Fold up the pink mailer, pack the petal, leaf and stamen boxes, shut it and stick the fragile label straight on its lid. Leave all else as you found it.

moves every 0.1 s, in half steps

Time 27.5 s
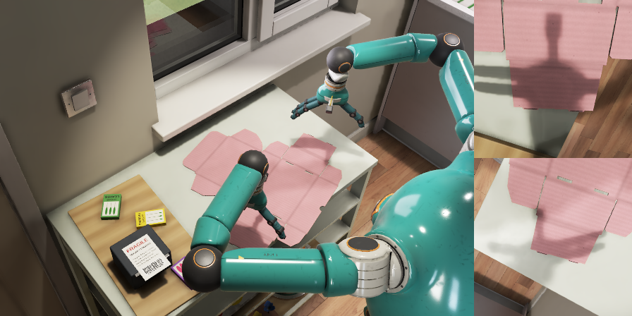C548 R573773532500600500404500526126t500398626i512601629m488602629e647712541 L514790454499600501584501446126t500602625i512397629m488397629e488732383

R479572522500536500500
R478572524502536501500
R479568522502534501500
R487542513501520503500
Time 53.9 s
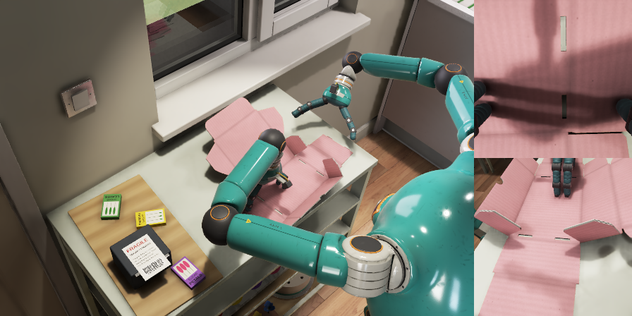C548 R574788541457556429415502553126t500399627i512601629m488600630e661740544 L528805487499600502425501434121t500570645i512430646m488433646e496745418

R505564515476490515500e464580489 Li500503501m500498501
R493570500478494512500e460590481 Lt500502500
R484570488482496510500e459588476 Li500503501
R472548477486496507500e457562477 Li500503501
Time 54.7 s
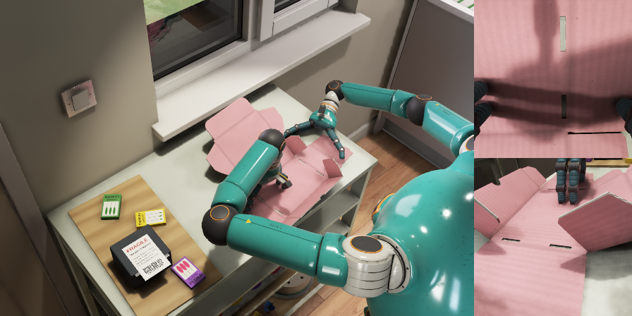C548 R565804531459534416411503545126t500398626i512601629m488600630e645764537 L528805487499600502425501434121t500570646i512431646m488433647e496745418

R477492466497496501500 Lt500501500m500497500
R487484468 Li500504501
R497480467500502500500
R507484464502508504500i500501499
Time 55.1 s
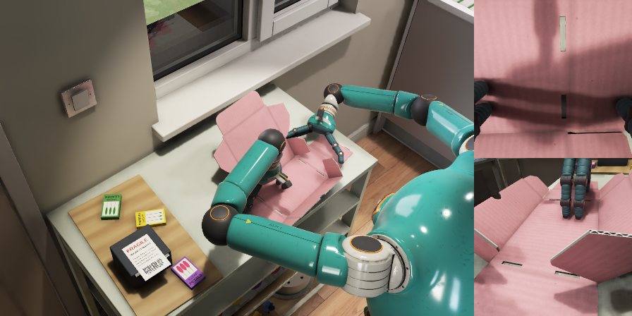C548 R564800524458534416411502545126t500398626i512601629m488600630e649764537 L528804487499600502425501434120t500570646i512432647m488433647e495745418

R513492461504514505500e577494506
R515502455504520505500
R513508454507524504500
R504508464506526502500i500501499 Lm500496499
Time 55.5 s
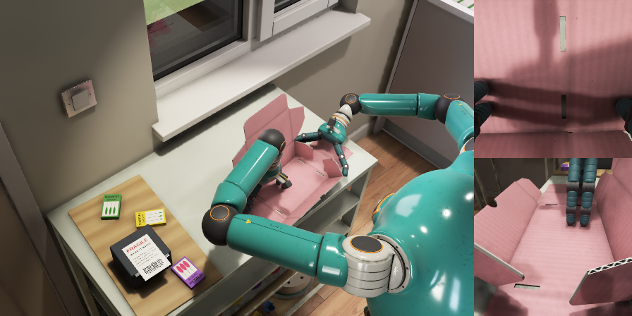C548 R566800515443536426420496560126t500398626i512602629m488600630e667763537 L528804487499600502425501434120t500570646i512432647m488433647e495745418

R491508477503526499500
R483506486499524497500
R481506493499522497500 Lt500500499
hold
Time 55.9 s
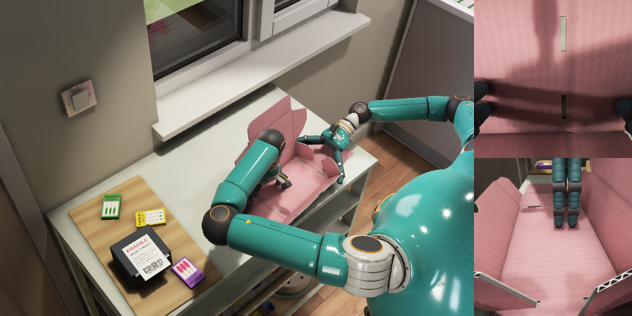C548 R564800513431537437432496573126t500398625i512602629m488600630e675763537 L527805487499600502425501434121t500570645i512432646m488432647e495745418

R491504499498504499500t500501501
hold
Lt500499501
Rm500497502
R492502505501502498500i500501500m500488508
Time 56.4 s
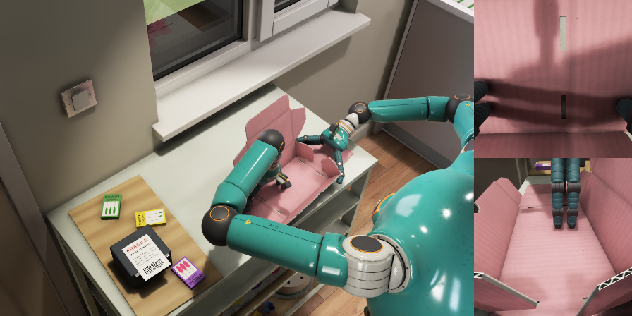C548 R564800513431536437431497573126t500398625i512602629m488599631e675763536 L527805487500600502425501434121t500570645i512432646m488432647e495745418

R492498512499500497500i500500501m500487508 Lt500499501m500496499
R493498515499498497500i500499500m500488507 Lt500499502i500504502
R497496512498498499500i500498501m500494504
R498496511498496499500t500504503i500497502m500497501 Lt500499502
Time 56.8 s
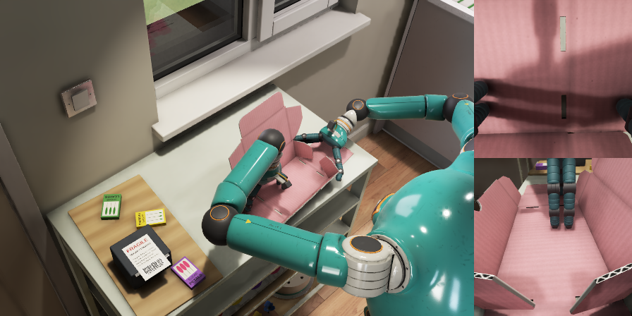C548 R563799515433537436430499572126t500398626i512602629m488587638e673762537 L527805487499600502425501434122t500570646i512432646m488430646e496745418

R499496509499496497500t500505504i500497503m500498501 Lt500498501m500499500
R500498504499496497500t500506505i500495504m500497502 Lm500502501
R503498499498496499500t500505504m500496502 Lm500503501
Rt500504503i500495503m500494503 Lt500499500m500502500
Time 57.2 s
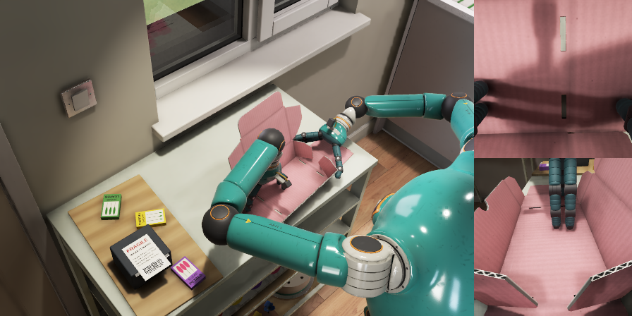C548 R564798516435537433428500570126t500403630i512599631m488587639e672762537 L527805487500600501425501434122t500570646i512432646m488429646e496745418

Rt500504503i500494504m500492504 Lt500496501m500504501
Rt500504503m500492505 Lt500492502i500506502m500507502
Rt500505503i500495503m500491505 Lt500491502i500507502m500507502
Rt500506504i500495503m500490505 Lt500492502i500506502m500506502
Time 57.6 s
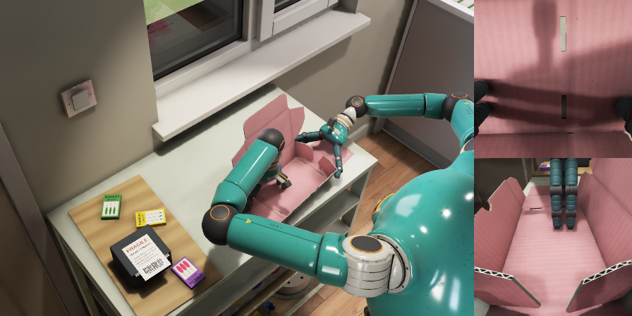C548 R564798516435537433428500570126t500406632i512594635m488584641e672762537 L527805487500600501425501434121t500570645i512432646m488431646e496745418

Rt500506504i500494503m500489505 Lt500493502i500505502m500505502
Rt500506504i500494504m500489505 Lt500494501i500504501m500504501
Rt500508505i500492504m500487506 Lt500496501
Rt500509505i500492504m500487506 L499518494i500503501m500503501
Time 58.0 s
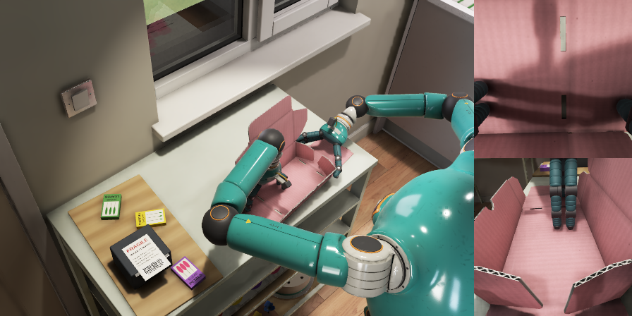C548 R564798516435537433428500570126t500410635i512587638m488580643e672762537 L527805487500600502425501434121t500570645i512432646m488431646e496745418

Rt500509506i500492504m500486506 L499498497
Rt500509505i500493502m500486505 L500478500t500497501i500502501
Rt500510505i500493502m500485505 L500462504t500499500
Rt500513507i500491504m500484506 L501470503t500502500i500498500m500499500
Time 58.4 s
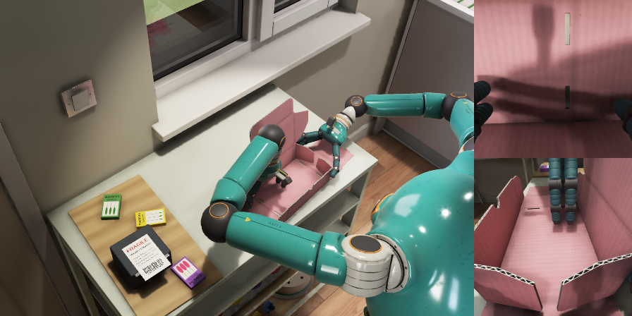C548 R563797516435537433428500569126t500417639i512578642m488572646e672762538 L527800487499600500425499434116t500567646i512434647m488434647e495742419

Rt500518508i500488506m500480504 L500490500m500498499
Rt500519508i500488506m500479503
Rt500519508i500488505m500479502
Rt500520508i500487505m500477502
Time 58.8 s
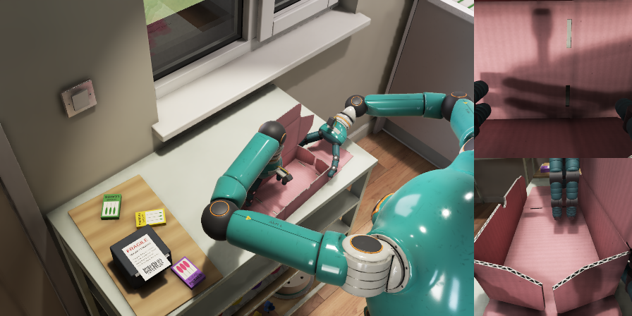C548 R563797515436536433428501569126t500422643i512568647m488567647e672762537 L527798487499600500425499433120t500569646i512432647m488432647e496742419

Rt500522508i500484505m500473501
R500508500501500498500i500483505
L500504500
hold
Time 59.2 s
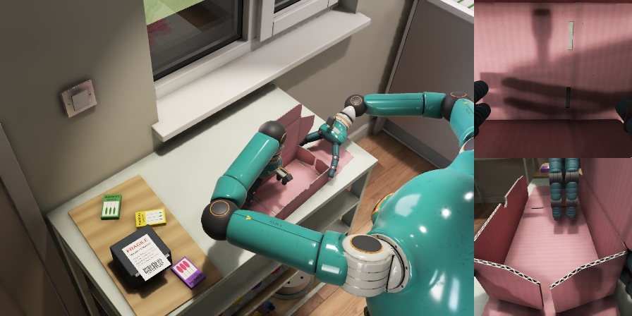C548 R563797516436537433428501569126t500420643i512566649m488566647e672761538 L527799487499600500425499433120t500569646i512432647m488432646e496742419

Rt500522508i500483504m500476502
hold
Ri500482504
R500500500500500500500
hold
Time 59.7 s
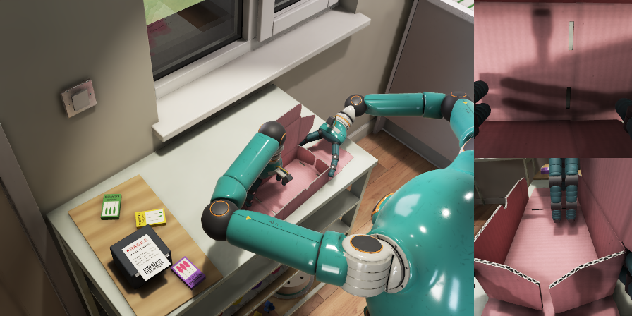C548 R563796516436536432428501569126t500419643i512564650m488565647e672762538 L527799487499600499425499433120t500569646i512432647m488432646e496742419

hold
hold
hold
R500500500500500500500
hold
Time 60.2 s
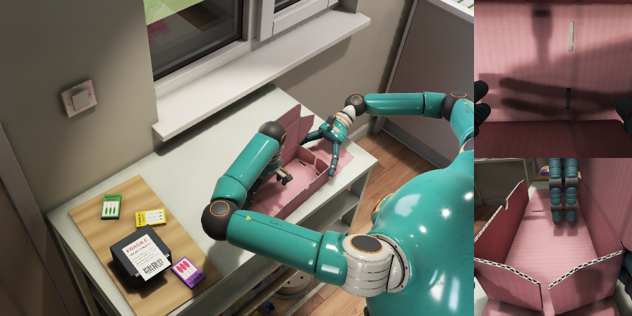C548 R563796516436535432428501569126t500420643i512564650m488565647e672761538 L527799487499600499425499433120t500569646i512432647m488432646e496742419

hold
hold
Rt500520507i500485503m500480502 L500518500
Rt500509504i500493502m500491502 L500534500
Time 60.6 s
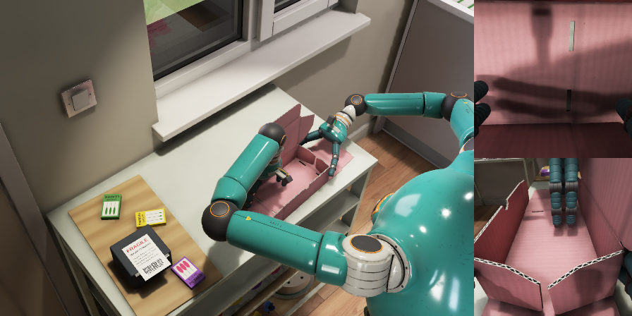C548 R563796516435535432428501569126t500420643i512564650m488565647e672761538 L527801487499600499425499433120t500569646i512432647m488432646e496742419

Rt500499500i500501500m500501500 L500540500
R500504500t500498499i500502500m500502500 L500536500
R497506493503500499500t500498498i500502499m500502500 L500528500
R495510485503502499500t500498498i500502499m500503500 Li500501500
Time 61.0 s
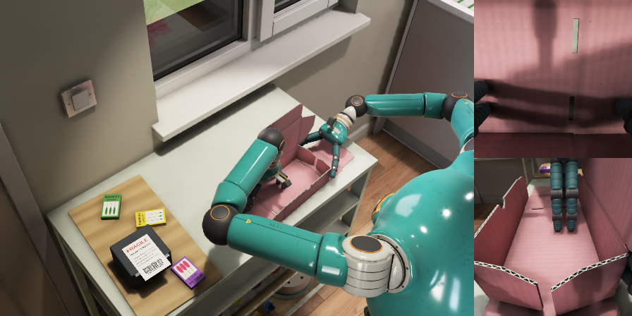C548 R563797515435537433429500570126t500415640i512570648m488569646e672762537 L527805487500600501425501434121t500570646i512432646m488432646e496745419

R495510482501502498500i500506498m500510499
R492506483501502498500t500502501i500507497m500511498 Lt500499500
R491504487t500505503i500506497 Lm500500501
Rt500507503i500503497m500501499 Lt500498500
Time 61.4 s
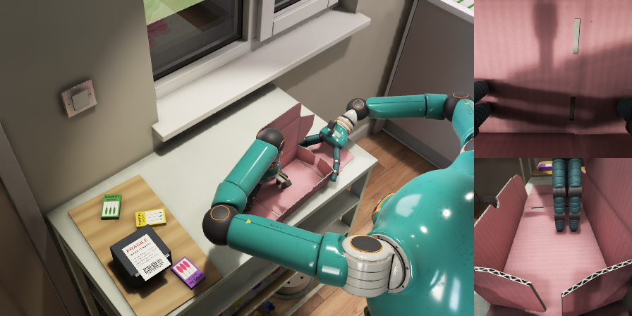C548 R563798513434537435430500571126t500413639i512582642m488580644e673762537 L528805487500600501425501434121t500571645i512432646m488432646e496745418

R493502496498500499500t500508504 Li500500501
R493502496t500508504
Rt500508504m500494502 Lt500497501
Rt500513506i500491504m500487505
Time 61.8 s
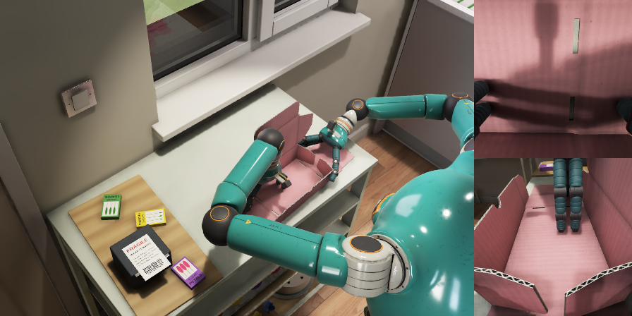C548 R563798513435537434429501571126t500417640i512583641m488579644e673762537 L527805487500600502425501434121t500570645i512432647m488432647e496745418

Rt500520508i500484507m500481507
Rt500523508i500481507m500479507
Rt500522507i500483506m500478506 Lt500496501
Rt500520506i500486505m500478505
Lt500496502
Rt500520506 Lt500495502
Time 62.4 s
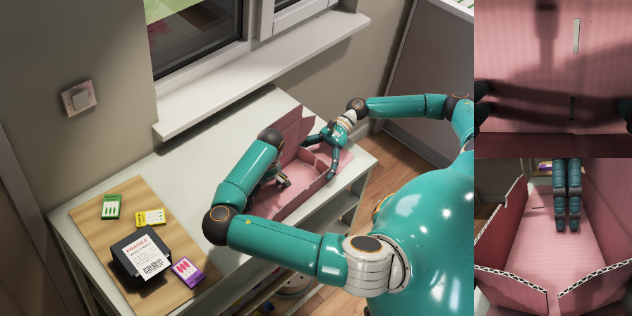C548 R563798513434537434430501571126t500425645i512573645m488572646e673762537 L527805487500600502425501434121t500570645i512432647m488432647e496745418

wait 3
L501518498t500495502
L500504500
L500486500t500495502
Rt500520506m500478506 L503470502496498502500t500496501
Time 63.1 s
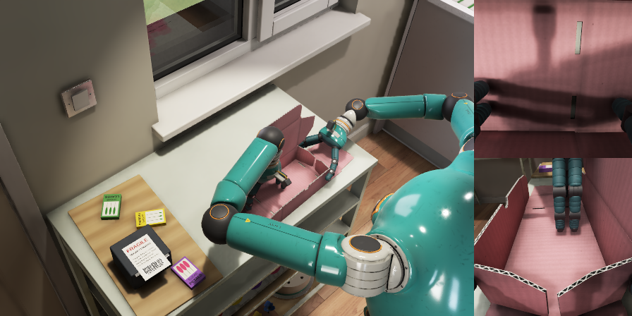C548 R562798512434537434430501571126t500425645i512573646m488572646e673762537 L527802487500600500425500434116t500566647i512432647m488432647e496745419

L503466502t500501499m500500499
L501482503t500503499
R500506500500500500500 Lt500504499
L500500500
hold
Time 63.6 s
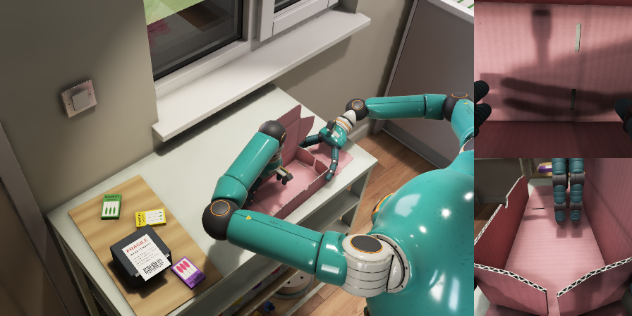C548 R562798512434537434430501571126t500425644i512572646m488572647e673762537 L528799488499600499426499433119t500569646i512432647m488432646e496742420

hold
L497480482505488492500t500502499i500498499m500498500
Rt500520506i500488504m500477505 L498460463512474484500t500510497i500490497m500490498
L498458458514470483500t500517493i500482492m500482493
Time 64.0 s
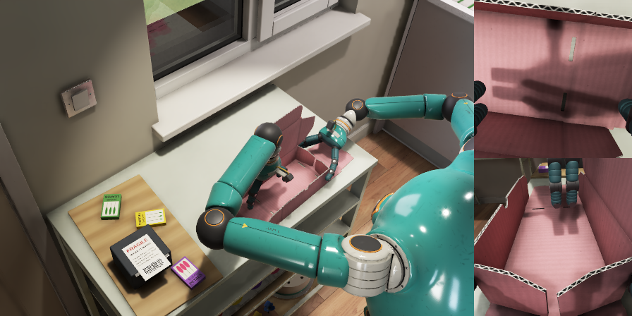C548 R562798512434537435430501571126t500425644i512572646m488572647e673762537 L528793483506600506435508425126t500574644i512427646m488426645e493741413

L500464462510470480500t500521489i500478488m500479489
L501472472507470478500t500516490
L503480481507472478500i500491494
L503486485506472475500
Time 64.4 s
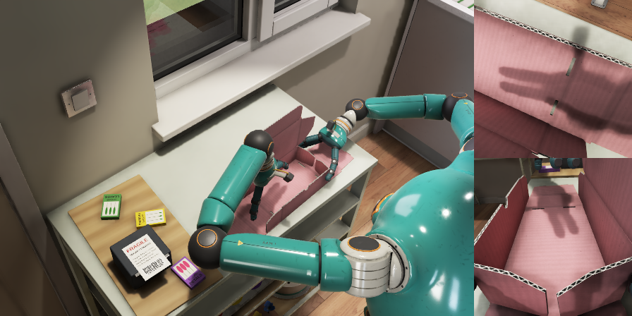C548 R562798512434537434430501571126t500425644i512572646m488571647e673762537 L529787477520597515455523413126t500593634i512409635m488409635e489740400

L503486485506472475500t500501499e492496450
L504486483506472475500
L504486483506472475500
R500506500 L504488483505472477500
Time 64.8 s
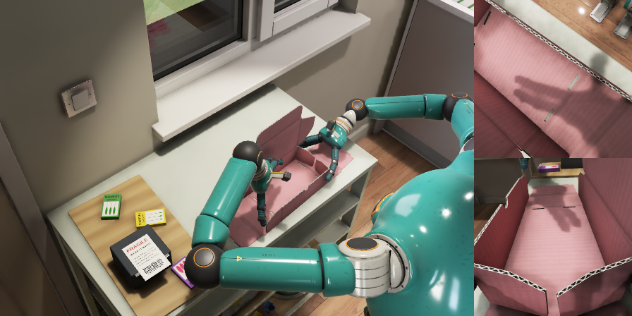C548 R562798512434537434430501571126t500425644i512572646m488571647e673762537 L530784474533591526481533408126t500593633i512408635m488408635e488740389

Rt500519506m500476506 L504486483505472477500
L504486483506472475500
L504488483506472475500
L501490484505474474500
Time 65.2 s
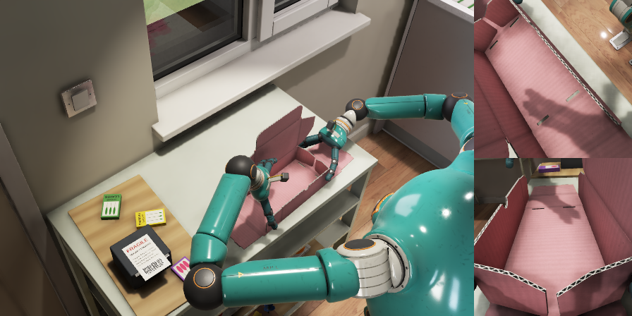C548 R562798512434537434430501571126t500424644i512572646m488571647e673762537 L531780470542582538507539408126t500593633i512408635m488408635e488739376

L499492487501476472500
L498494489501478469500
L495494490499480468500
L495496490499480468500
